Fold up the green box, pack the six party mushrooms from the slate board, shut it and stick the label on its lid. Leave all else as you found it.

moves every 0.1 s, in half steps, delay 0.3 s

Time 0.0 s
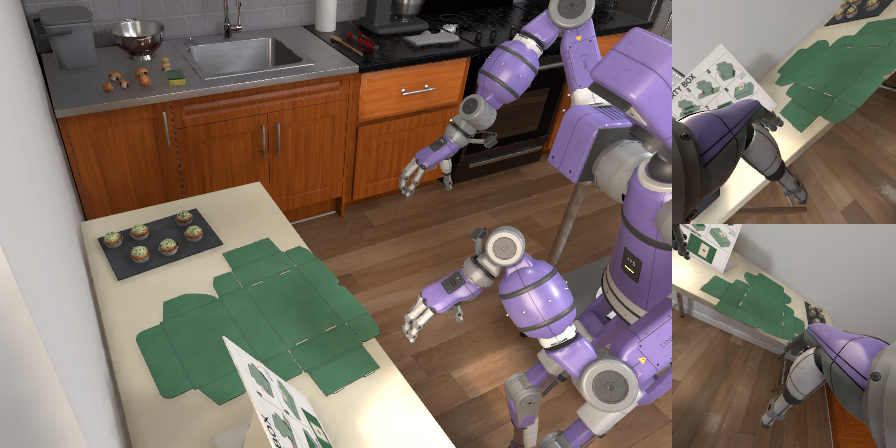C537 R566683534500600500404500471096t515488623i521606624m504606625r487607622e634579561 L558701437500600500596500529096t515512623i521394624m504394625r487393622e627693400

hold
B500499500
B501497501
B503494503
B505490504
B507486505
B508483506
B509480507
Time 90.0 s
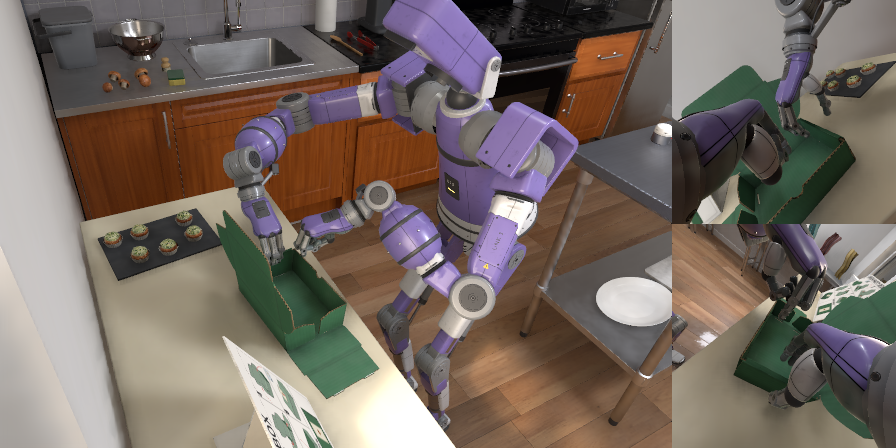C537 R469708500500600500549500413053t515513624i521580626m504581625r488580622e479660588 L493701485469595494593532520000t521456580i517452625m507456575r490460566e585697451

R520494473496540497500 L539508413500534491500
R521500470499540498500e496492497 L535512415500534491500
R520504468502538499500 L534512413500534491500
R521512470504538500500 L534514413501534493500
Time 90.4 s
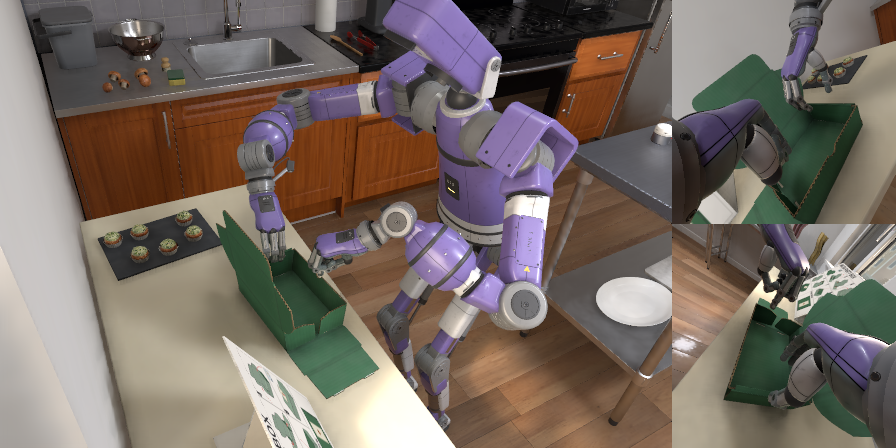C537 R473704495501600497524497403053t515513624i521580626m504581625r488580622e479659591 L503701468475597500597525497000t521456580i517452625m507456575r490460566e602686436

R519518471503536501500 L533512411501536493500
R517532476502532499500 L534514413500536491500
R513546481500524500500 L532512414498536492500
R509566487500518500500 L534512418499536494500
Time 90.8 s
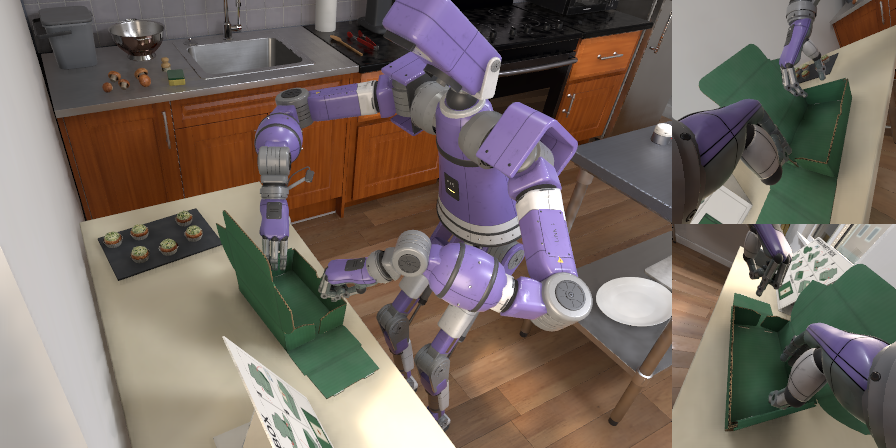C537 R477707489500600499497499400053t515513624i521580626m504581625r488580622e479658588 L510704450481598506594520474000t521456580i517452625m507456575r490460566e613674429

R506584493500512500500 L534514418501536493500
R503584496500508500500 L526510434499528494500
R501568497e510526493 L512506470498516496500
R502552499
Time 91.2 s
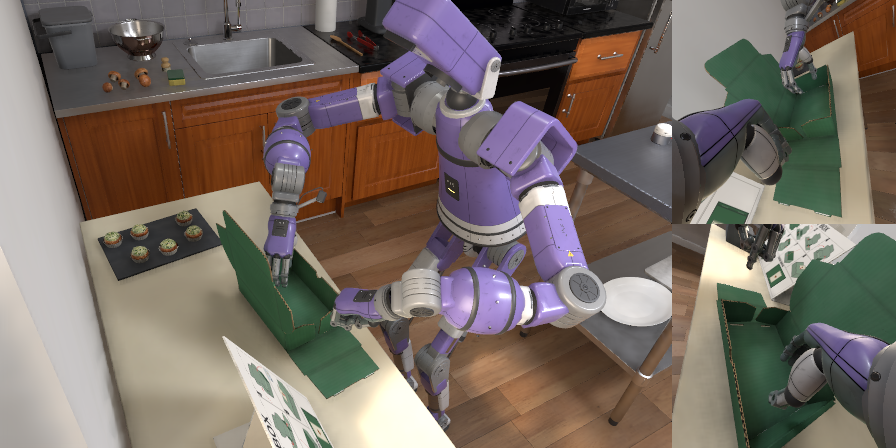C537 R479719486500600500483500401053t515513624i521580626m504581625r488580622e480665584 L517706432488599509586515451000t521456580i517452625m507456575r490460566e614670427

R501538502
R502528504 L500502500
R502528504
Rt501502500
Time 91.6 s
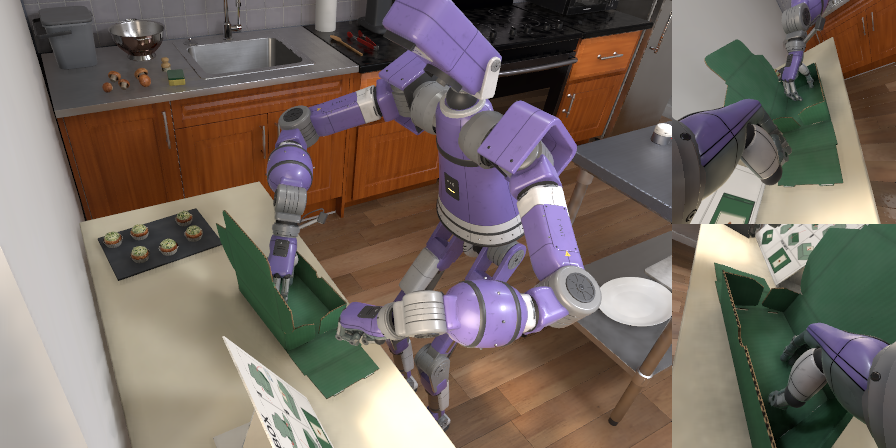C537 R479729485500600499482499402054t515512624i521580626m504581625r488580622e482669583 L519707429490599509582514445000t521456580i517452625m507456575r490460566e612670427

Rt501503500
Rt501504501i501502500
Rt501505501
hold
Rt502505501i501502500 L496500495
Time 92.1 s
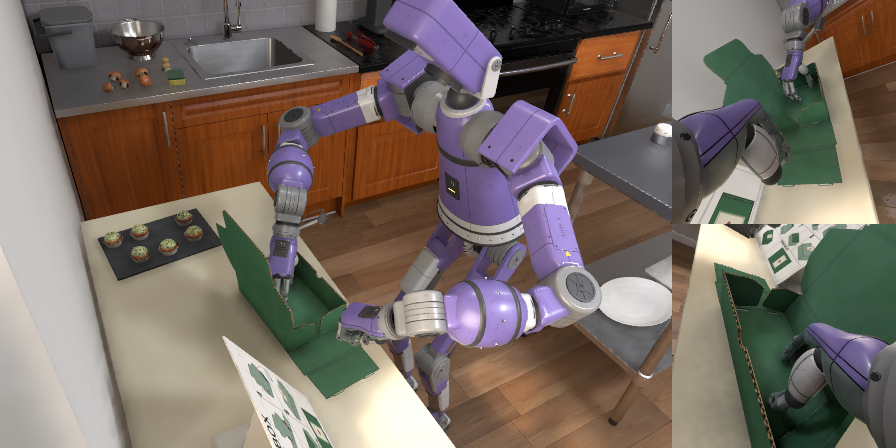C537 R479729485500600499482499402054t514511624i521579625m504580625r488580622e482669583 L519707429490599509582514445000t521456580i517452625m507456575r490460566e612670427

Rt502506500
hold
Rt502504500i500501500
Rt501507500i500497500m500499500
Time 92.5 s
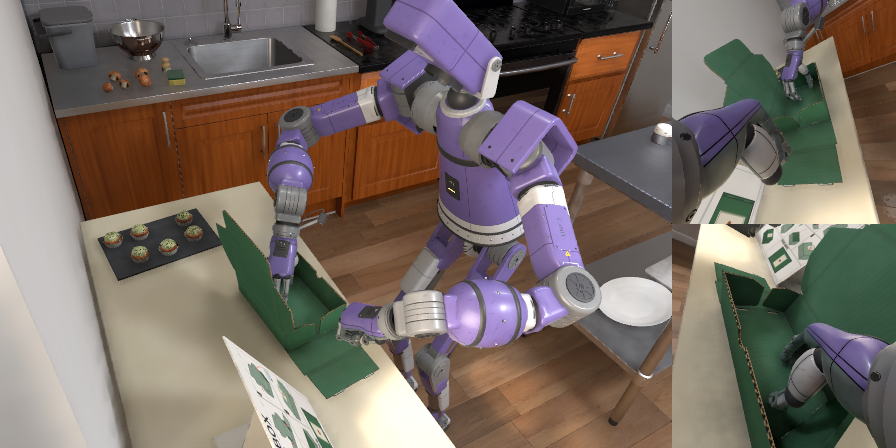C537 R479729485500600500482500402054t514511625i521580625m504581625r488580622e482669582 L519707428490599509582514445000t521456580i517452625m507456575r490460566e612670427

Rm500498500
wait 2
Rt501507500
hold
Rt501506500
Ri500498500
Li500499500
R501528506 Lt500500508i499491503
Lt498509529i497474504
Lt495532542i497453502
Lt495551533i499453498
Lt497545515
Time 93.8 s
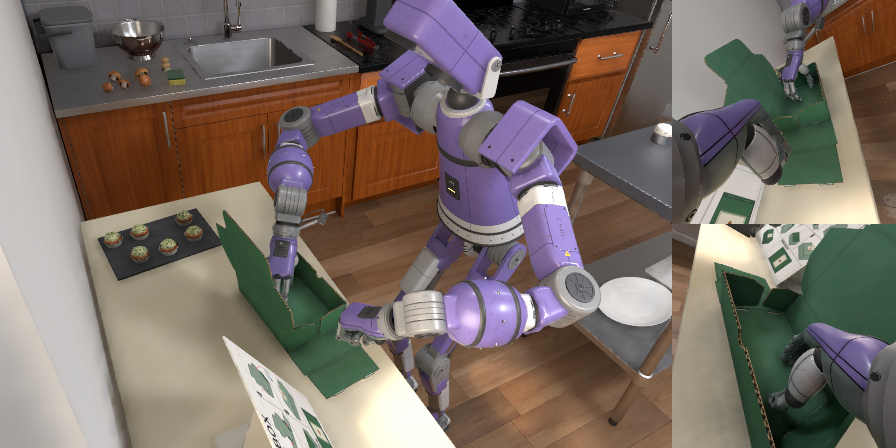C537 R479729485500600500482500402054t514511624i521580625m504580625r488580622e482669583 L519707428490599509582514445000t520456591i516444627m507456575r490460566e612670427

Lt499527501i501482496
Lt500511498
hold
hold
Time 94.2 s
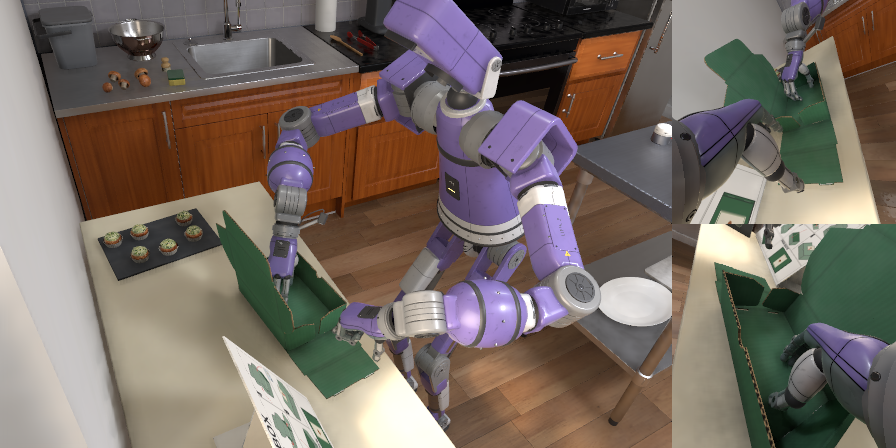C537 R479729485500600500482500402054t514511624i521580625m504580625r488580622e482669583 L519707428490599509582514445065t515508624i515400625m507456575r490460566e612670427

hold
L496510497t500498501i500507502
L496520497499502498500t500492501i500513501
L496526497501504497500t500488501i500516498
L497524495502506499500t500487501i500512494
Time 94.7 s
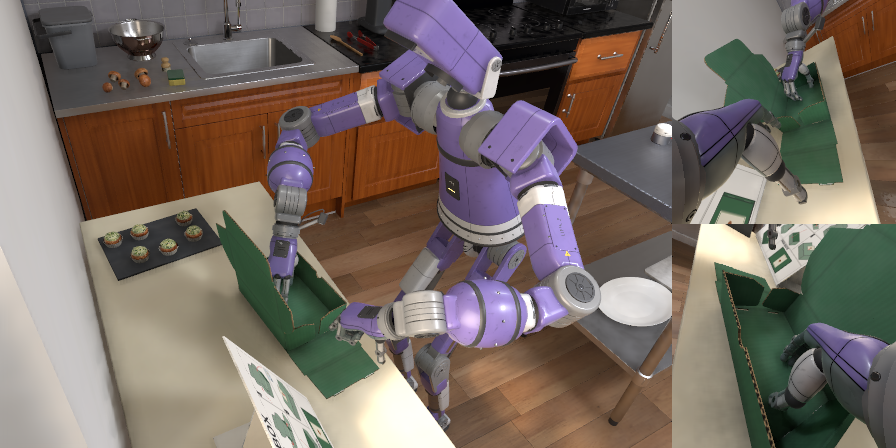C537 R479729485500600500482500402054t514511624i521580625m504580625r488580622e482669583 L519707428490599509582514445071t515512623i515395624m507456575r490460566e612670427

Rt501505500 L497524495500506500500i500511487
L497524495i501510485
L496526497499504498500t500499497i500503492
L497524495500504500500t500495493i500503495
